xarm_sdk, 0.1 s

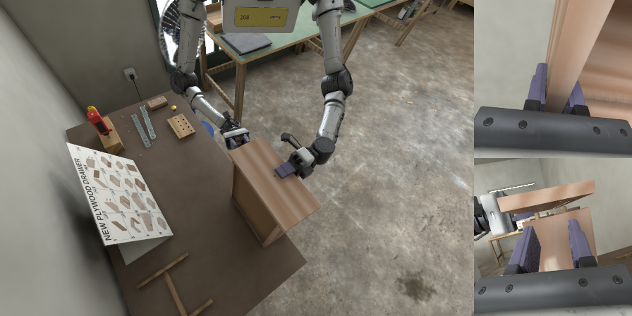R 551 -105 1052, 85 17 50, 23 -97 -6, 38. L 702 -5 1108, 46 -89 -1, 0 1 -100, 18. Base. Camera 1002 -194 1700, -53 9 -85, 8 100 5
right.set_servo_cartesian([551.3, -105.2, 1052.1, -7.3, -60.0, -160.6])
right.set_gripper_position(343)
left.set_servo_cartesian([702.1, -4.8, 1108.2, -90.5, 0.2, -152.6])
left.set_gripper_position(162)
base.move(0.0, 0.0, 0.0)

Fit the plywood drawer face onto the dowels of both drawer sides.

right.set_servo_cartesian([552.2, -104.6, 1052.6, -7.3, -60.0, -160.6])
left.set_servo_cartesian([702.1, -5.9, 1106.6, -90.0, 0.0, -152.6])
left.set_gripper_position(4)
